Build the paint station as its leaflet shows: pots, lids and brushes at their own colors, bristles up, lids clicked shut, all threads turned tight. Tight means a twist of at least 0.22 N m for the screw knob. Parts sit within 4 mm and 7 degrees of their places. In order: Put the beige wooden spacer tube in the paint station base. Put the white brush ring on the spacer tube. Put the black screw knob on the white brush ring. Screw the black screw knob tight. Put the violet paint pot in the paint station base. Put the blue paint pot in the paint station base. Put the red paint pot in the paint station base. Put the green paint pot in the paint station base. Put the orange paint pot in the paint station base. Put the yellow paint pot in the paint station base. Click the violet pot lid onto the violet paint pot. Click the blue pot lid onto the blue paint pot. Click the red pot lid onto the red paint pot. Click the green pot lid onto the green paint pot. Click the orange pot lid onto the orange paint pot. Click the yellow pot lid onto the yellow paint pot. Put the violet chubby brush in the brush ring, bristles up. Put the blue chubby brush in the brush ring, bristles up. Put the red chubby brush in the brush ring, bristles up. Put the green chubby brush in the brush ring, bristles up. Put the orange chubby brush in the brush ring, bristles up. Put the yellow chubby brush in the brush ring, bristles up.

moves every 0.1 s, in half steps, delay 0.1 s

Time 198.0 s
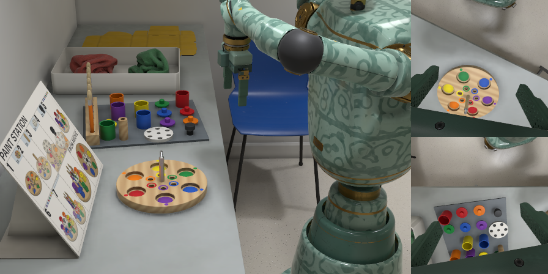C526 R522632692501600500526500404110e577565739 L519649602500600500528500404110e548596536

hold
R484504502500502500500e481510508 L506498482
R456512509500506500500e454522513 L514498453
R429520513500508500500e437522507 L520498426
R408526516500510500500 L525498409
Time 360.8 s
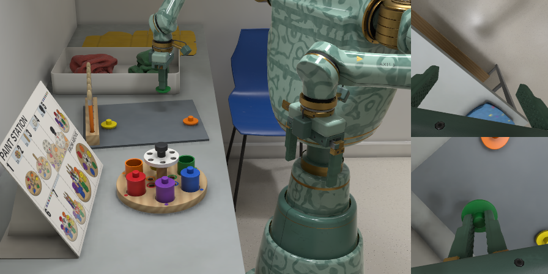C526 R467685707499600500481500402016e503578744 L553647502500600499554500416110e625592501

R517472390500492500500
R517478390500492500500
R519484391500492500500
R520488390500490500500e474636457
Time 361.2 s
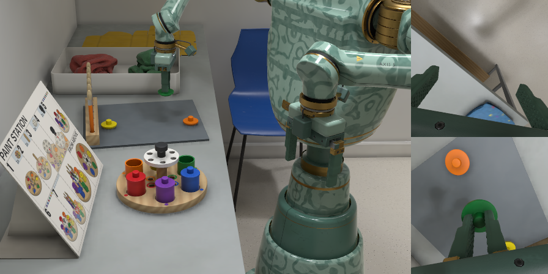C526 R471679684500600500487500401016e500594743 L553647502500600499554500416110e625592501

R521492387500490500500
R522494386500490500500
R523498387500490500500
R523498387498490501500
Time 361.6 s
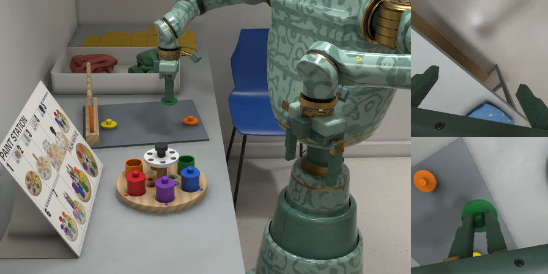C526 R475677660500600500494500400016e493620730 L553647502500600499554500416110e625592501

R526496388498490501500
R526494388500490500500
R526494388500490500500e471532385
R529494388498490501500e481528385
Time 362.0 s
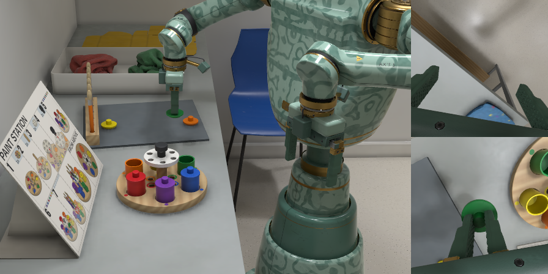C526 R480677637500600501501501400016e485632707 L553647502500600499554500416110e625592501

R530496390498490501500e488520387
R528506394497492500500e499518392
R526524398499492498500e515526399
R520544426e530538428
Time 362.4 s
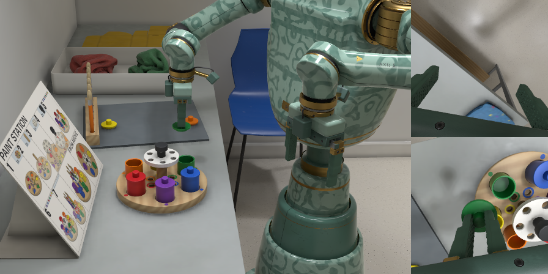C526 R486677613499600501508501400016e482636683 L553647502500600499554500416110e625592501

R512560463
R504554492
R500528503
hold
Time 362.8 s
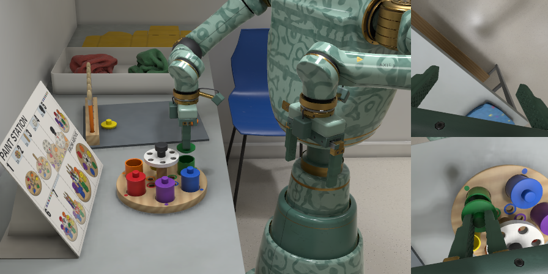C526 R489687603500600501511501401016e487643673 L553647502500600499554500416110e625592501

hold
R500502503
R501514504
R502528503501500502500
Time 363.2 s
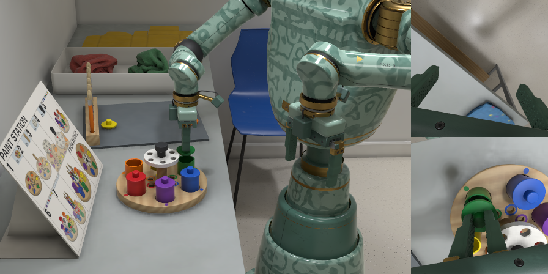C526 R489688603500600500511500401016e488644674 L553647502500600499554500416110e625592501

R504528502
R503520500
R501516502
R498516501
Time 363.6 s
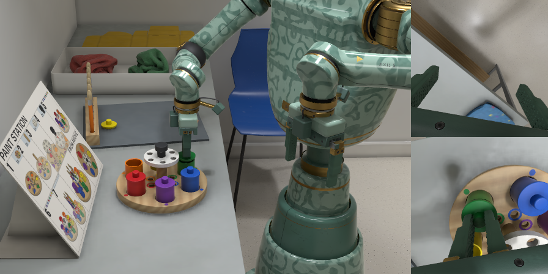C526 R489693603499600501511501401016e490646675 L553647502500600499554500416110e625592501

R500516500
R501518502
R501518502
hold
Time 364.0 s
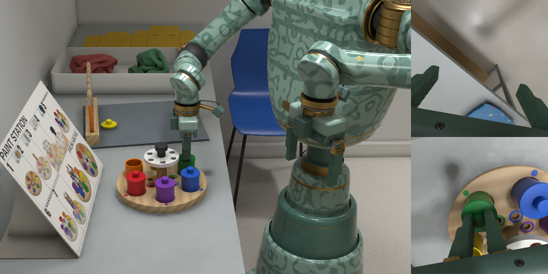C526 R489695603499600500511500401016e491647675 L553647503500600499554500416110e625592501

hold
R501510502
R501500502
R501492502
R501486502
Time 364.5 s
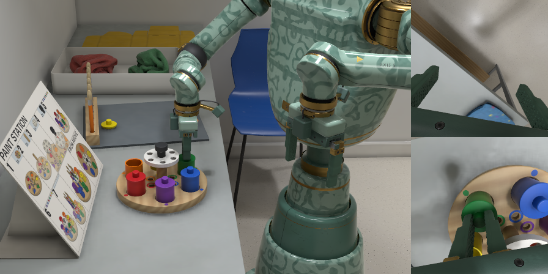C526 R489695603499600501511501401016e491647675 L553647502500600499554500416110e625592501

R500486500
hold
hold
hold
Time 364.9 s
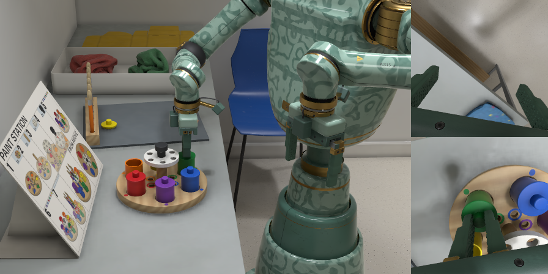C526 R489693603499600501511501401016e490646675 L553647502500600499554500416110e625592501

R501508502
R501516502500500500513e514514502
R501514502e511512501
hold
hold
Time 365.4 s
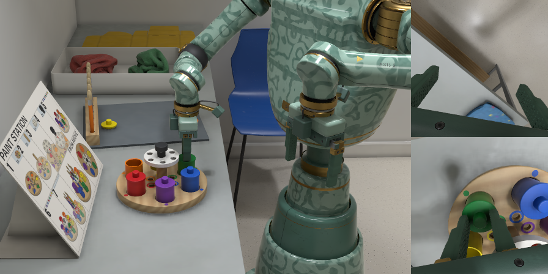C526 R489695603499600501511501401029e492648675 L553647502500600499554500416110e625592501

hold
hold
R500470500
R499440506
R497424528500498500500
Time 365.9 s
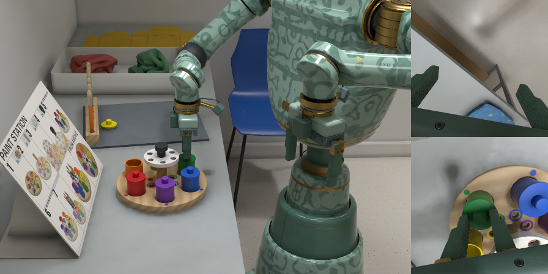C526 R489691603499600500511501401029e491647675 L553647502500600499554500416110e625592501

R493430559500496500503
R490452587500494500500e477468581
R489478605502492499500e496482602
R488498614502490499500e512488613
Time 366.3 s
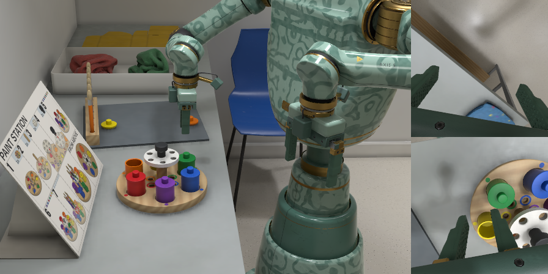C526 R487679617498600500514500401032e484639685 L553647502500600500554500416110e625592501

R489508615502490499504e522486618
R492512616502492499500e530480619
R495512616502492499500e537468618
R500510617502492499500e542454617
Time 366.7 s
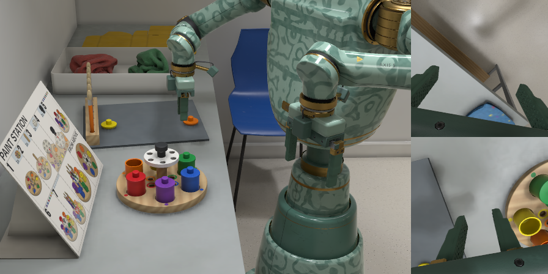C526 R485680640499600500520500402036e488636709 L553647502500600500554500416110e625592501

R505510616500492500500
R511512614501492502500
R513512614503492500500
R517514612502492499500
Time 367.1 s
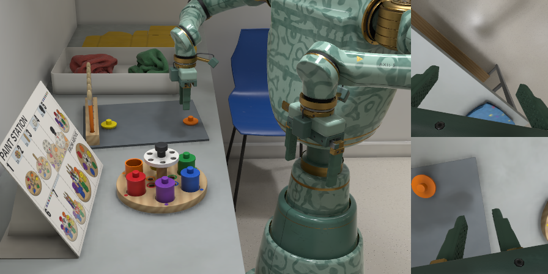C526 R487683664499600500526500403036e497623733 L553647502500600499554500416110e625592501

R518518608500490500500
R518530600500492500500
R514544589500494500500
R509558557
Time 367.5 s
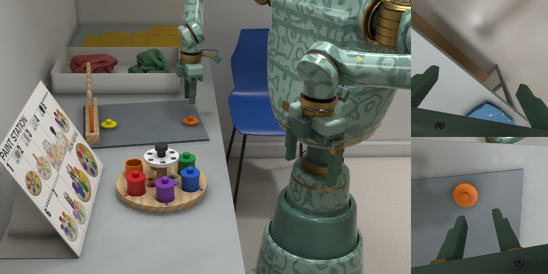C526 R490688686499600500532501405036e500591743 L553647502500600499554500416110e625592501

R503562523
R501542504
hold
hold
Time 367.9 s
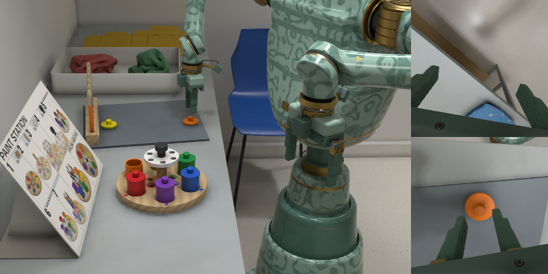C526 R491698692499600500533500405036e500593743 L553647503500600499554500416110e625592501

hold
hold
hold
R500516500
R499534498
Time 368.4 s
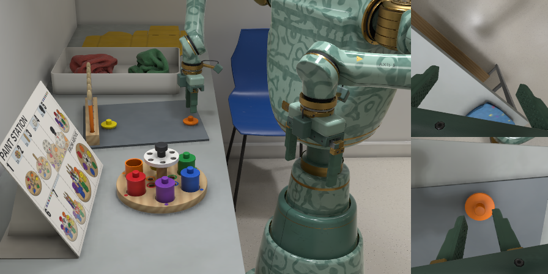C526 R491698691499600500532500405036e500593743 L553647502500600499554500416110e625592501

R498542501
R498538501
R500524500500500500500
hold
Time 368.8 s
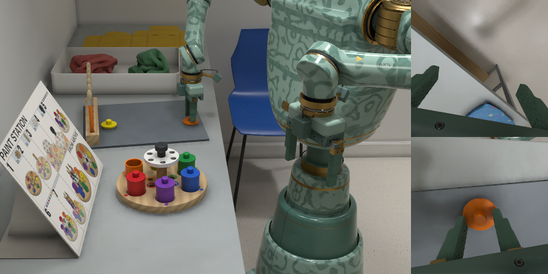C526 R491707692499600500532500405036e502602744 L553647502500600499554500416110e625592501

hold
R500498500500500500472
hold
hold
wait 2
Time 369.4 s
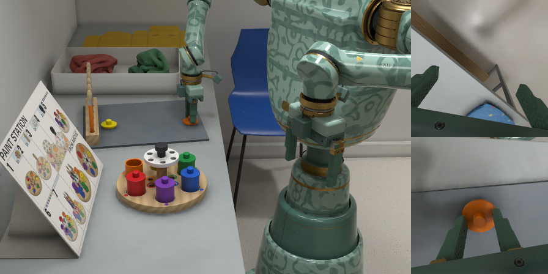C526 R491707691499600500532500405028e502603744 L553647502500600499554500416110e625592501

hold
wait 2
R500470500
R500438497
R496414485
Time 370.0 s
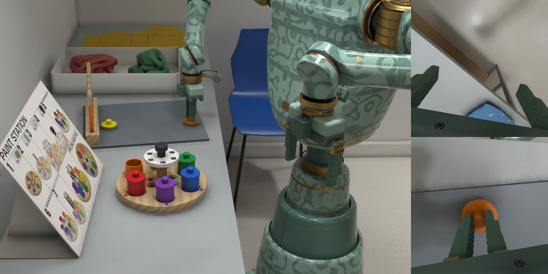C526 R491705691499600500532500405016e502601744 L553647502500600499554500416110e625592501

R491408469500498500500
R480422445502488499500
R471444421500478497500
R464462406499472498500
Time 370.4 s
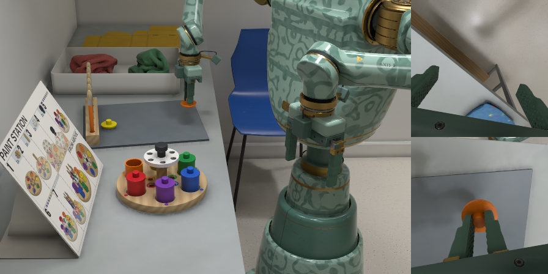C526 R488688685499600500535501406016e500591743 L553647502500600499554500416110e625592501

R461470398500470500500e490662455
R458476395500472500500
R459478390501472502500
R460480391500472503500
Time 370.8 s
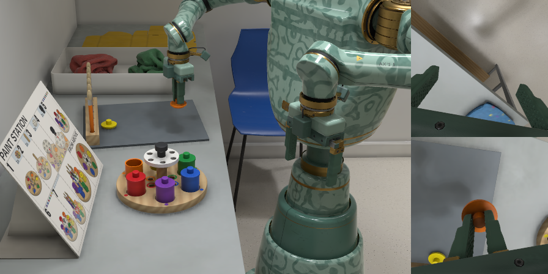C526 R480681665500600500553500415016e497620735 L553647503500600499554500416110e625592501

R460478391498472501500
R460478394498474501500
R461480396498474501500e461528388
R461480396498474501500e468520388 Le500494500
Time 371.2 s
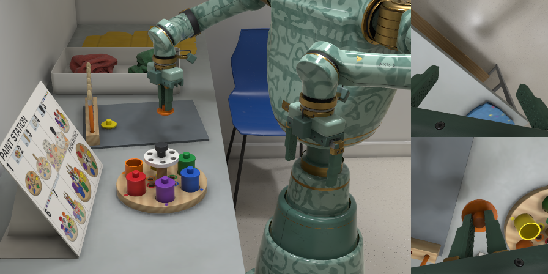C526 R471677642500600500569500427016e487632712 L553647502500600499554500416110e625592501

R461480396498474501500e473510389
R461480396498474501500e479502386
R461484396498472501500e488498387
R462490397498470501500e498498387
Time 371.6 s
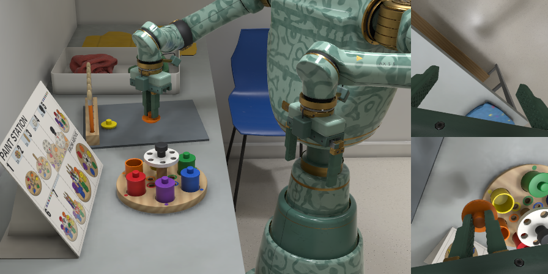C526 R463673620500600500581500442016e481635688 L553647502500600499554500416110e625591501

R464502406498470501500e508502394
R472534425498480501500
R482564448
R489578473
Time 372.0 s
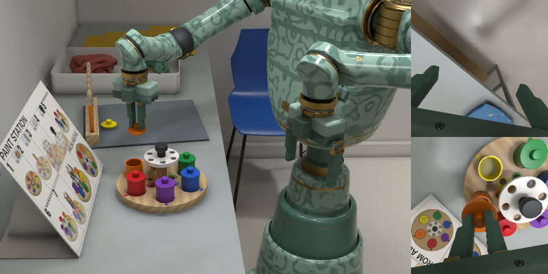C526 R455674601501600500591499459016e482635666 L553647502500600499554500416110e625591501

R497574492
R500546503
R501520504
hold
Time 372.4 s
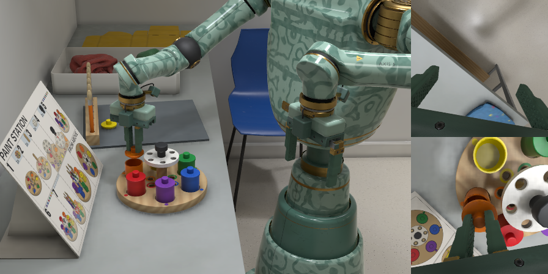C526 R454688597500600500592500460016e487639661 L553647502500600499554500416110e625591501

hold
hold
hold
R498514501
R497526502
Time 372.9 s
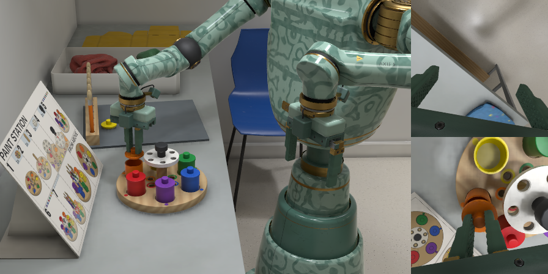C526 R454688597500600499591500459016e487640662 L553647502500600499554500416110e625591501

R498526501500500503500
R500520503500500503500
R501516502
R500514500
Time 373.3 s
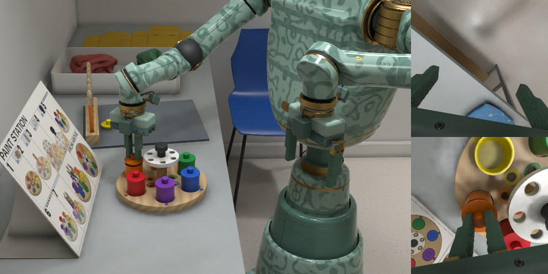C526 R454693598499600500591501459016e488641662 L553647502500600499554500416110e625591501

R500514500
R501518502
R501518502
hold
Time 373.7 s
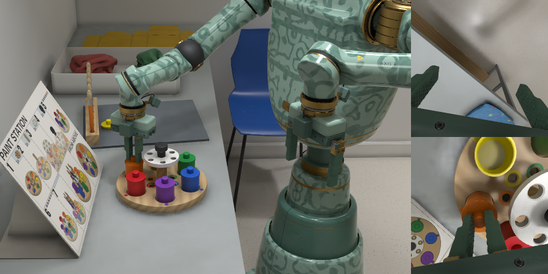C526 R454695598498600499591501459016e488641661 L553647503500600499554500416110e625591501

hold
R501508502
R501500502
R501492502
R501484502
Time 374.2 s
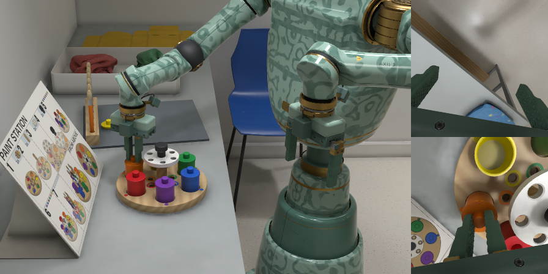C526 R454694598499600499591501459016e488641662 L553647502500600499554500416110e625591501

hold
hold
R500498500
hold
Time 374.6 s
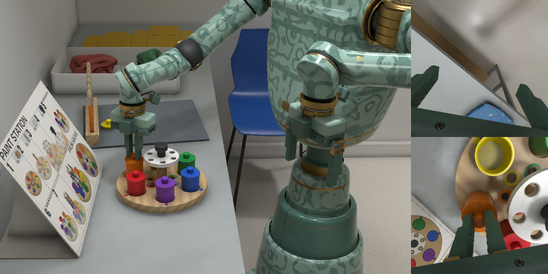C526 R454693598499600499591501459016e488641662 L553647502500600499554500416110e625591501

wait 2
R500508500
R500516500500500500513
R501514502
hold
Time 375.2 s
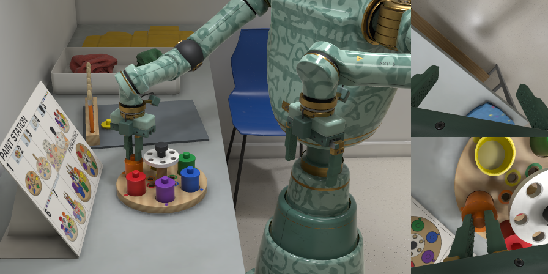C526 R454694598499600500591501459016e488641661 L553647502500600499554500416110e625591501

hold
hold
hold
hold
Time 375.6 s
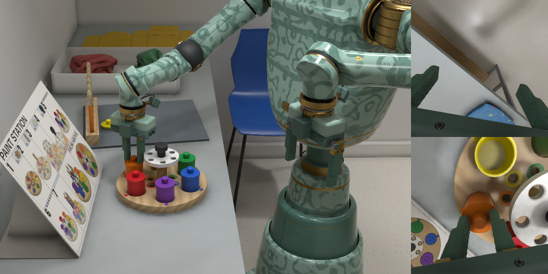C526 R454695598499600500591501459029e488642662 L553647502500600499554500416110e625591501

hold
R501470502
R499442508
R494428535498506501500
R491436566497514500503
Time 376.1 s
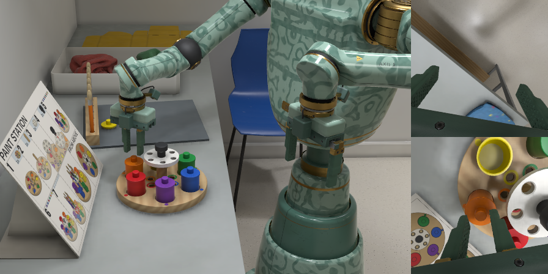C526 R454687599499600499591501459029e487640663 L553647502500600499554500416110e625591501

R486458592496522501500
R484482606496526501500
R482496613496528501500e507506606
R479500613494528502503
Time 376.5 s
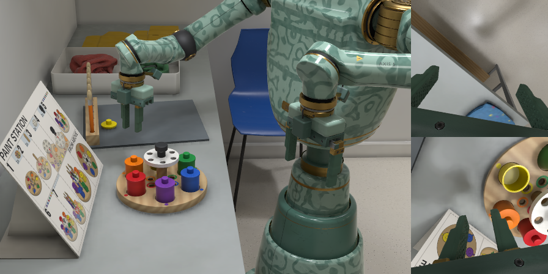C526 R451680618497600496583501445032e484639680 L553647502500600500554500416110e625591501

R474502612495526504500
R470502610497526502500
R466502608497526502500
R463502608495526504500e525486580
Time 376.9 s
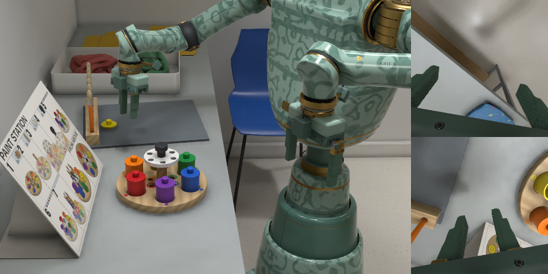C526 R445680641493600493571500430035e487639701 L553647502500600500554500416110e625591501

R459508606497526505500
R456514606497526505500
R451518602498526504500
R450524598498526504500
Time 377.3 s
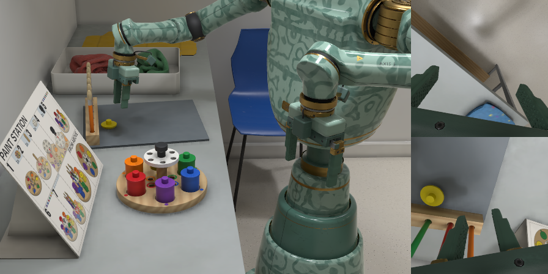C526 R436683663489599492557500418035e492635717 L553647502500600500554500416110e625591501

R451536592497526505500
R456548583498524507500e521510514
R470558556498516504500
R485560527
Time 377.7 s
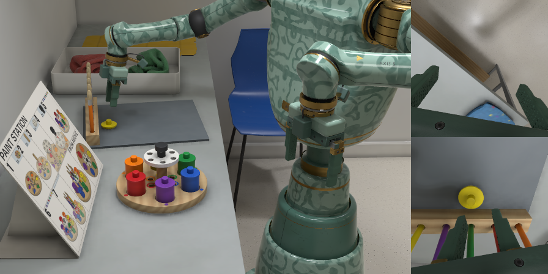C526 R426691681484598493542500409035e496634723 L553647502500600499554500416110e625591501

R496542508501500502500
hold
hold
hold
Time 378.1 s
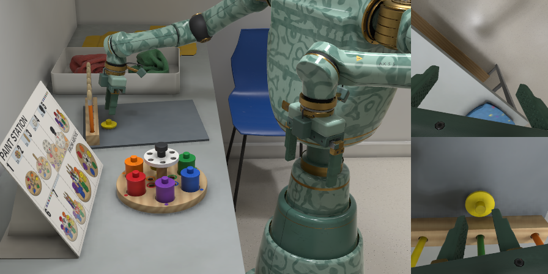C526 R425698683484598493541500409035e498638721 L553647502500600499554500416110e625591501

hold
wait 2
R500498497
hold
hold
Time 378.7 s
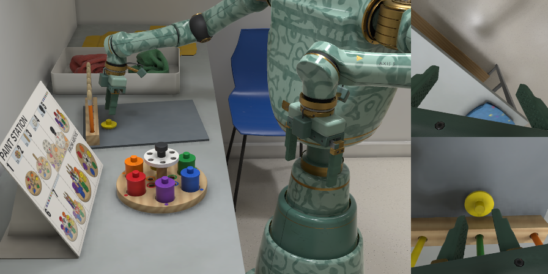C526 R425698683483598493541500409035e498638721 L553647502500600499554500416110e625591501

hold
R496518498
R492536496
R493546495
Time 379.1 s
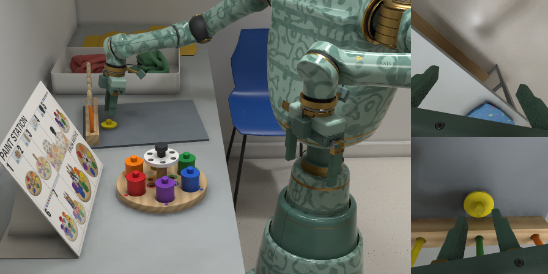C526 R424700683483598493541500409035e497638720 L553647502500600499554500416110e625591501

R496540498
R500524500
R501508502
hold
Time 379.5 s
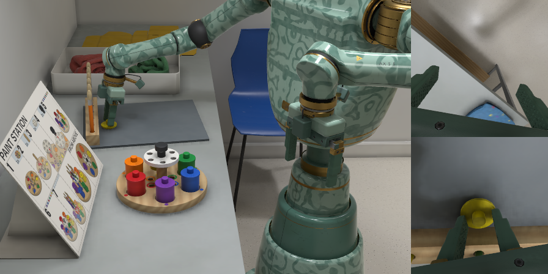C526 R424707682483598493541500409035e497641716 L553647502500600499554500416110e625591501

R500500500500500500473
R500498500
hold
hold
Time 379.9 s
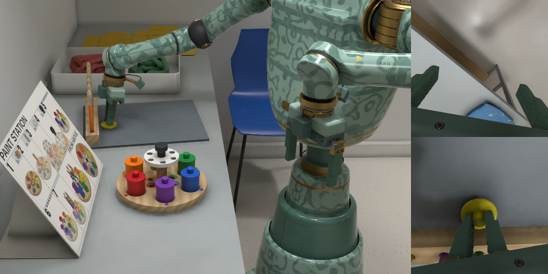C526 R424707682483598493541500409016e497641716 L553647502500600499554500416110e625591501

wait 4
R501500502
hold
hold
R500472500
R502442499
R507418492
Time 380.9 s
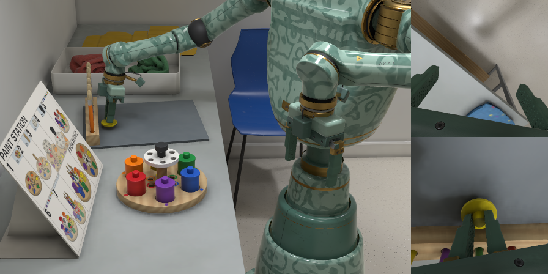C526 R424703682483598493541500409016e497641717 L553647502500600499554500416110e625591501

R514410482
R528420458
R542438434
R553458418e492506486
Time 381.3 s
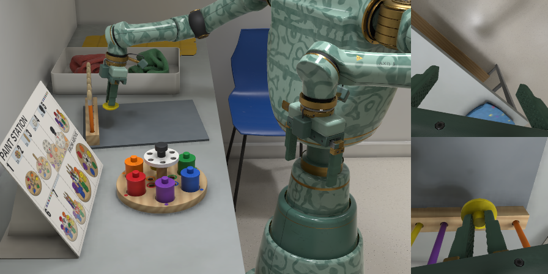C526 R428687676483598493541501409016e496635722 L553647502500600499554500416110e625591501

R556472413
R556480410499498498500
R556480410
R556480410500498500500
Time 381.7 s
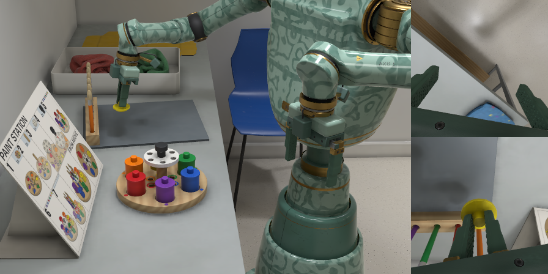C526 R439681658483598493541500409016e494636718 L553647502500600499554500416110e625591501

R558482409e485518448
R556482410499498498500e484520441
R558482411e485516438
R558482411500498500500e482510435
